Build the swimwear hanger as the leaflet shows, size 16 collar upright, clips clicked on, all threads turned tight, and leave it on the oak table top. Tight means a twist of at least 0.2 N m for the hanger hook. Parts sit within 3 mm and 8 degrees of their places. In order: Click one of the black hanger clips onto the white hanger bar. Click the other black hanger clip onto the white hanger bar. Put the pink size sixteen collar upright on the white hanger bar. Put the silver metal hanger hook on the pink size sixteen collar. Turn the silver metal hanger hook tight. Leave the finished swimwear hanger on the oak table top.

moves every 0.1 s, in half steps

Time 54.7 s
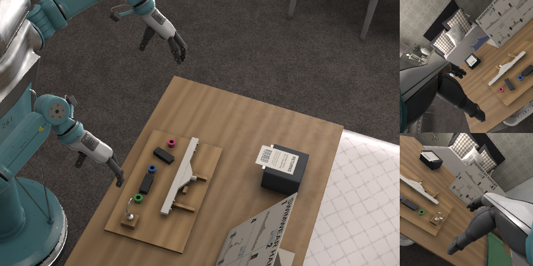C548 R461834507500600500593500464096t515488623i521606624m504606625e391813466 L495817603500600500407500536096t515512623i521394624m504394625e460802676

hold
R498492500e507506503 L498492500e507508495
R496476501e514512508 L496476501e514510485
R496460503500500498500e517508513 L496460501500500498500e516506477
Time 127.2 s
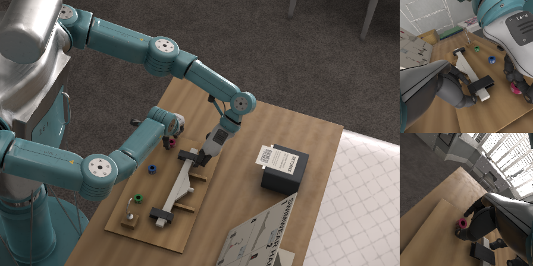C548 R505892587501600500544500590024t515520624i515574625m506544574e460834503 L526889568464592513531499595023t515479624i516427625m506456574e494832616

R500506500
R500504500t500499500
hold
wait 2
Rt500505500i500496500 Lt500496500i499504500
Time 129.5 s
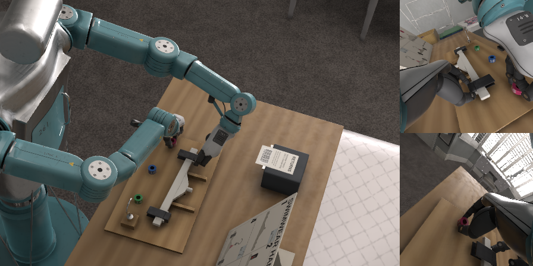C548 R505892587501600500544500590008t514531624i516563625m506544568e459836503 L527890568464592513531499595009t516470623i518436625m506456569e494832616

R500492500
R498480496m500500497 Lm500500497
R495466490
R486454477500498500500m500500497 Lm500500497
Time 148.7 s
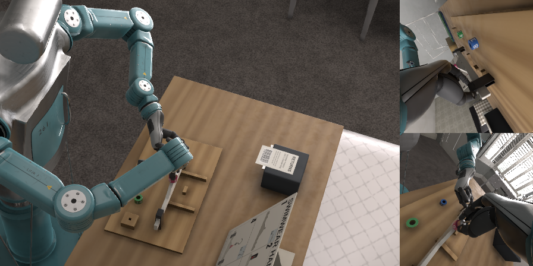C548 R508869539500600499522501598010t514531625i524555626m506556625e450826471 L514879566589537474528499596010t519471624i519436625m506455563e470850672

R502502502502598498500
R502502502502592498500
R502500500502592500500
R502500500502594500500
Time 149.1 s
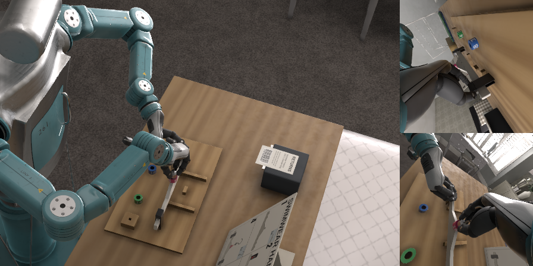C548 R508869539500600499578500562010t514531625i524555626m506556625e446822465 L514879566589537474528499596010t519471624i519436625m506455563e470850672

R504502502502600500500 L500508502
R504502500502610500500
R504502500500614500500
R504502500500616500500t505520494i498489496e547504586 L502506500
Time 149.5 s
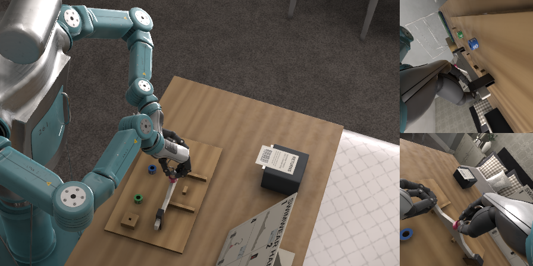C548 R508869538500600500600500491010t514531625i524555626m506556625e452822474 L514879566589537475528499596010t519471624i518436625m506455563e470851672

R502502500500616500500
R500502500498616500500e541478600
R500502502498616502500e535448603
R500502500498616500500e527456602
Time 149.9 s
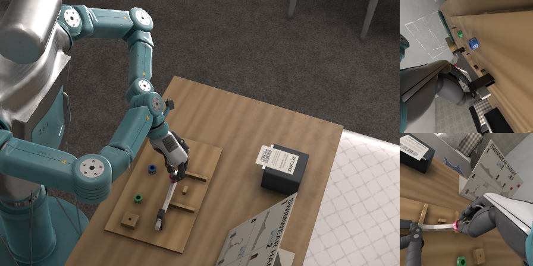C548 R508869538500600500568500427009t513532625i525555626m506557625e460818493 L514879566589537475528498596010t519471624i518436625m506455563e470851672

R500502500498616500500t507519494e516478599
R498502500500614502500e510476595 L500508500500500502500
R498500500500596502500e502474580
R498500500500572502500e498480561 L500506500
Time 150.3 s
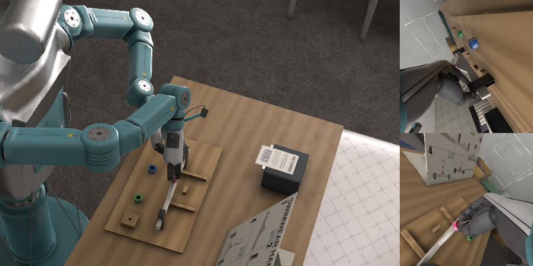C548 R508869538500600500487500401009t514532625i525555626m506557625e463813511 L514879566590537475527499596010t519471624i518436625m506455563e470851672

R498500500500540500500
Rt507517495
Rt507514496i497491496m500495498
R502500500500500502500
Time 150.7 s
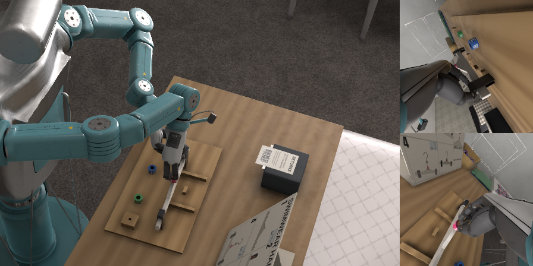C548 R508869538501600500470500405010t515531625i525555626m507557625e462812515 L514879566589537475527499596010t519471624i518436625m506455563e470851672

hold
hold
Rt504512497i497492498m499496499
R500502500t502504499i499497499m500499499
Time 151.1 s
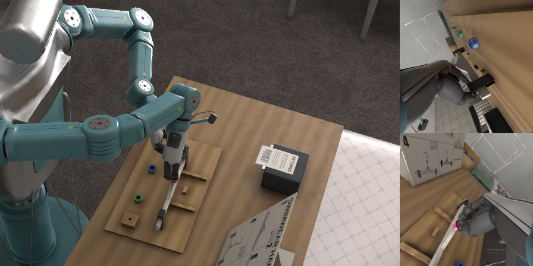C548 R508869538500600500470500405010t516531625i525556626m507557625e462812516 L514879566589537475528499596010t519471624i518436625m506455563e470851672

R500502500500496500500t500499500i500500499m500501500
R500502500500484500500t500499500i500501500
R502502500500450500500t500498500i500502500m500502500e500494462
R502502500500416500500t500498500i500502500m500503500e499496434
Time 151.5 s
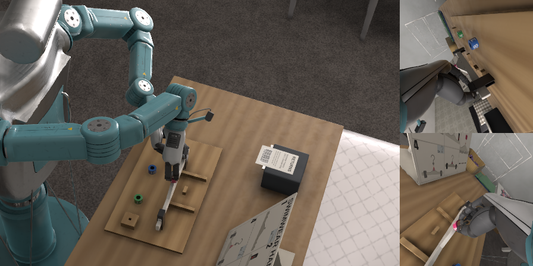C548 R508869538500600500486500401014t515529625i525558626m507559625e462811512 L514879566589537475528499596010t519471624i518436625m506455563e470851672

R502502500500394500500t500495500i500506500m500506500
R502500500500384500500t500493499i500511499m500510500
R500500500500380502500t500497499i499509499m500508500
R500500502500380502500m500504500
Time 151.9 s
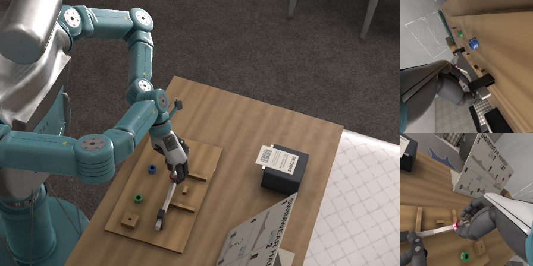C548 R508870538500600500563500422029t515523624i525568625m507568625e460807494 L514879566589537475528499596010t519471624i518436625m506455563e470851672

R500500502500380502500t500501500
R500500500502380500500e458492404
R500502500502380502500
R500502500502382502500
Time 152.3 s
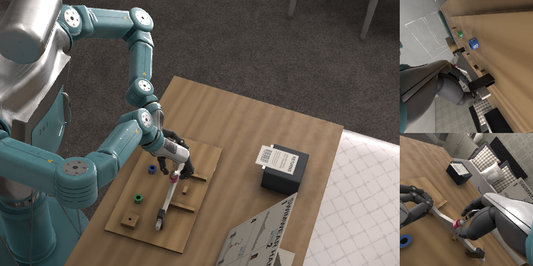C548 R508870538500600499600500498030t515524624i524569625m507569625e452806474 L514879566589537475528499596010t519471624i519436625m506455563e470851672

R500502500502396500500e466504447
R502500500502412500500
R504500500502420502500
R504500500502422502500
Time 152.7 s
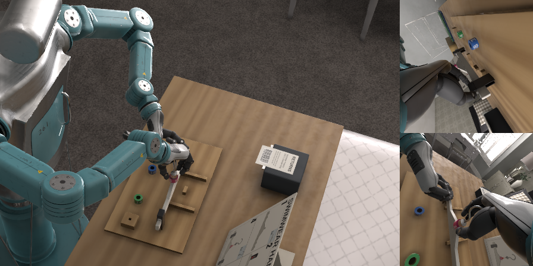C548 R508870538500600499579501562030t515524624i524569625m507569625e447807466 L514879566589537475528499596010t519471624i519436625m506455563e470851672

R502500500502422500500
R502500500500420500500
R500502498500412500500
R500502500500404500500
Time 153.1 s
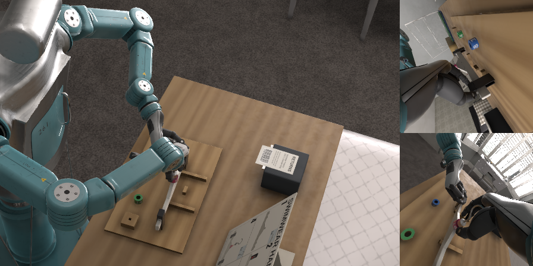C548 R508870538500600499531501595030t515524624i524569625m507569625e449816468 L514879566589537475528499596010t519471624i519436625m506455563e470851672

R500502500500396500500
R500502502500386500500
R498502502500394500500
R498502502498414500500
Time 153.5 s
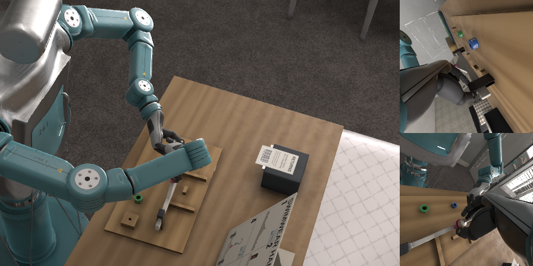C548 R508870538500600501457499590030t515524624i524569625m507569625e459822487 L514879566589537475528499596010t519471624i519436625m506455563e470851672

R500500500498444500500
hold
R502500498496494498500
hold
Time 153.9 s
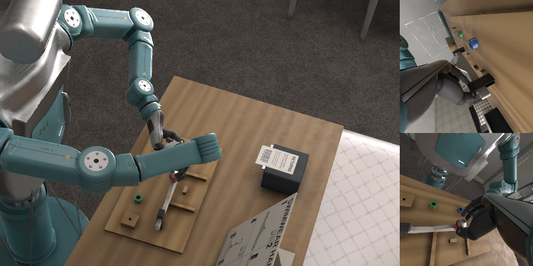C548 R508870538500600501436499577030t515524624i524569625m507569625e461821498 L514879566589537475528499596010t519471624i519436625m506455563e470851672

R502500500498500500500
hold
hold
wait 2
R502502498
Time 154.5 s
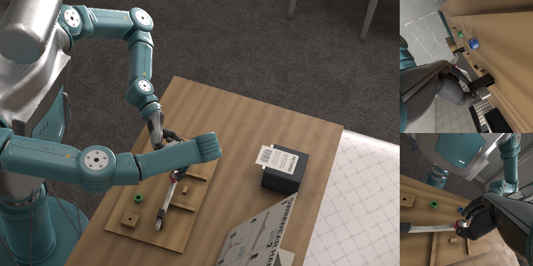C548 R508870538500600500436500577030t515524624i524569625m507569625e461821498 L514879566589537475528499596010t519471624i519436625m506455563e470851672

hold
hold
hold
R500502502t500505500i500496500m500495500
hold
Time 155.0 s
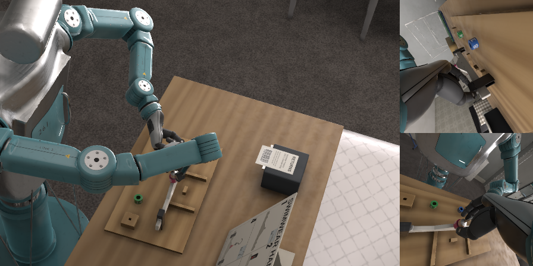C548 R508870538500600500436500577028t515525624i524568625m507568625e461821498 L514879566589537475528499596010t519471624i519436625m506455563e470851672

Ri500496500m500495500
R502500502t500504500i500496500m500495500
Rt500504500i500496500m500495500
Ri500496500m500495500
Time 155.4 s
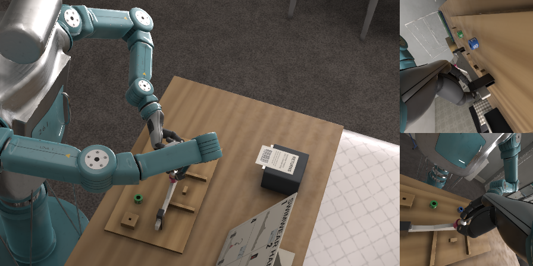C548 R508870538500600500436500577015t516531624i524562625m507560625e461821499 L514879566589537475528499596010t519471624i519436625m506455563e470851672

Rt499498500i500495500m500495500
Ri500495500m500495500
Ri500495500m500500499
Rt500505499i499499499m500498499
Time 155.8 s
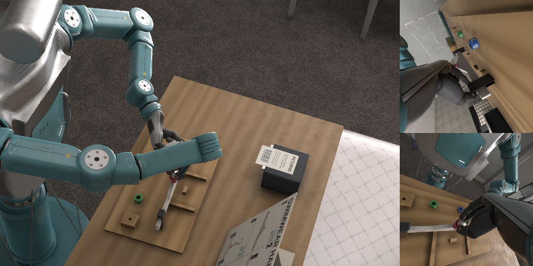C548 R508870539500600500436500577014t515528625i524558626m507557626e461821499 L514879566589537475528499596010t519471624i519436625m506455563e470851672

R500502498500504500500t501512497i499497498m499496497
R500502500500516500500t501514497i499496498m499494498
R502502500500550500500t501512497i499495498e482500427
R502500500500584500500
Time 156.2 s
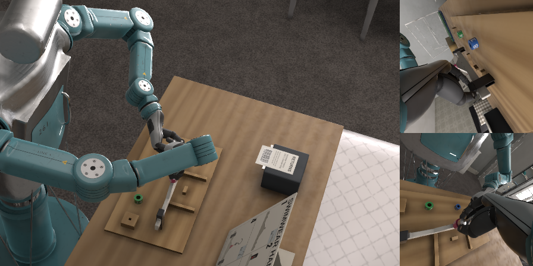C548 R508870539500600499456501590010t515532624i524559625m506556625e460821492 L514879566589537475528499596010t519471624i519436625m506455563e470851672

R500500498500606500500i499494498m500495498
R500500500502614500500t502513496i498493498m500494497e446486389
R500500502504606498500t503515496m500493497e453462416
R500500500504592498500t503515495i498492497m500493496
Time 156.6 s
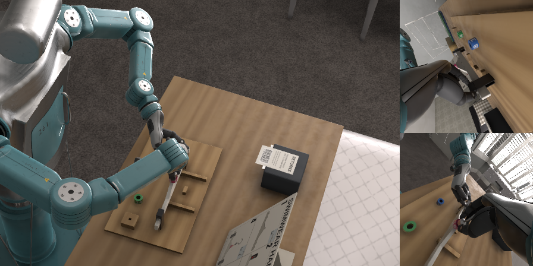C548 R508870538500600499523501597010t514532624i524558625m506556625e450817470 L514879566589537475528499596010t519471624i519436625m506455563e470850672

R500500502502580500500
R500500502502558502500e489456487
R500500502502536500500
R502500502502526500500
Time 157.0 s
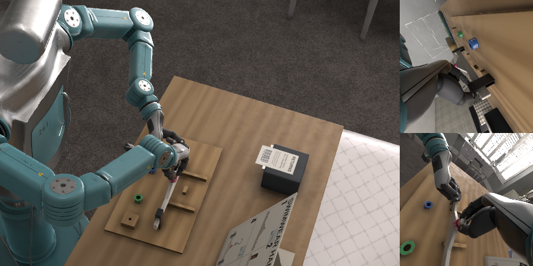C548 R508870538500600500564500577010t514532624i524558625m507556625e447809466 L514879566589537475528499596010t519471624i519437625m506455563e470851672

R502498502502526500500
R502498502500526500500
R502500502500524500500
R502500502500524500500
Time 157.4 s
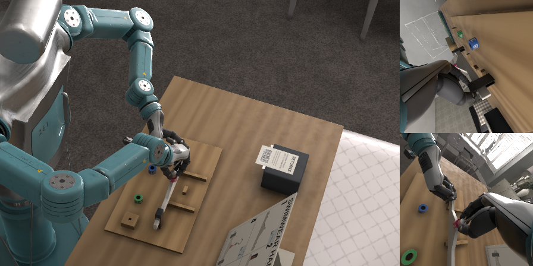C548 R508870538500600500576500565010t514532624i524558625m507556625e447806466 L514879566589537475528499596010t519471624i519437625m506455563e470851672

R502500502500526500500e500508498
R502500502500526500500
R502500500500536502500e504524502
R502500502500564502500
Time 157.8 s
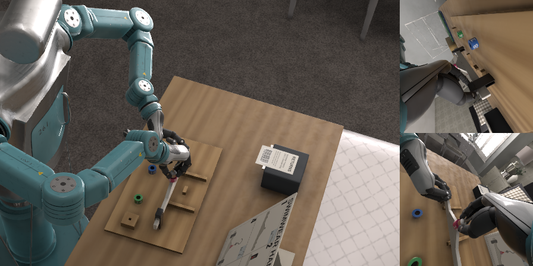C548 R508870538500600500590500544010t513532624i524558625m507556625e447808466 L514879566589537475528499596010t519471624i519437625m506455563e470850672

R502500502500590500500t505516495i499494498
R502500502500608500500
R502500502500618500500
R502500502498622500500e548504596
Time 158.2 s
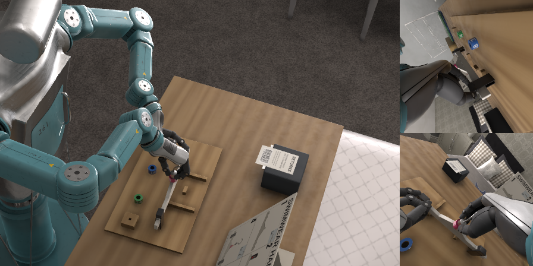C548 R508870538500600501595500469010t514532624i524558625m507556625e454810476 L514879566589537475527499596010t519471624i519437625m506455563e470850672

R500502502498622500500
R500500502498624500500e537514609
R498500502498624502500e527514606
R498500502498622502500
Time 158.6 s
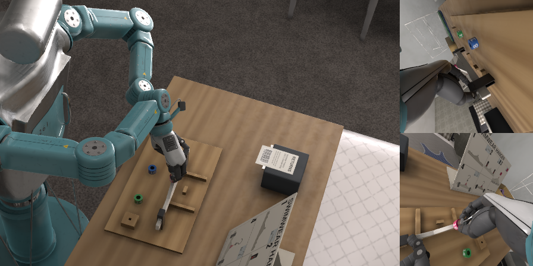C548 R508870538500600501536501407010t514532624i524558625m507557625e461812497 L514879566590537475527499596010t519471624i519437625m506455563e470851672

R496502502498620502500e512516597
R496502502498600502500e505498584
R498500502498574500500e501488564
R498500502500542500500
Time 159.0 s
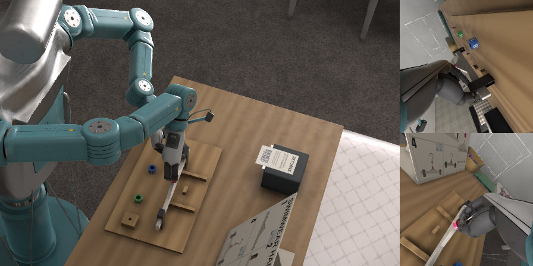C548 R508870538501600500473500404010t514532624i524559625m507557625e463812514 L514879566589537475527499596010t519471624i519437625m506455563e470851672

hold
R500500500500504502500i498492497m499491496
hold
R500500500500500500500
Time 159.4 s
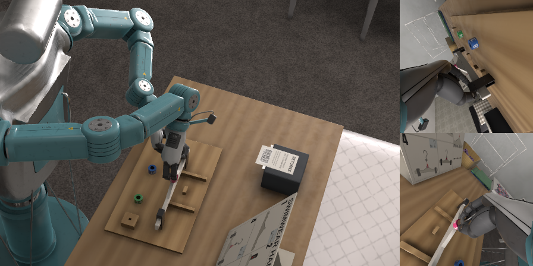C548 R507870538500600500469500405010t515532624i524559625m506556625e462813516 L514879566589537475527499596010t519471624i519437625m506455563e470851672

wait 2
Rt503509498i499496499m500495498
Rt500501500i500499500m500499500
Rt500499500i500501500m500501500
R502500500500498500500t500499500i500501500m500502500
R502502500500490500500t500498500i500502500m500502500
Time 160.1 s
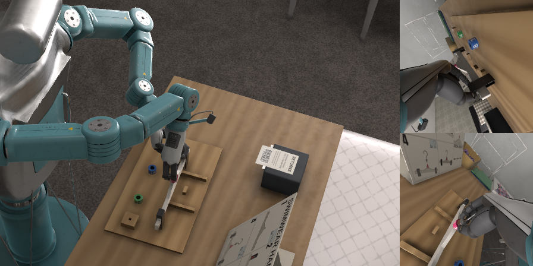C548 R507870538500600500470500405013t515530624i524560625m507558625e462812515 L514879566589537475528499596010t519471624i519437625m506455563e470851672

R500502500500474500500t500498500i500503500m500503500
R500500498500440500500t500493500i500508500m500512500e499490452
R502500498500408500500t500495500m500513500e497496428
R502498498500390500500m500508500
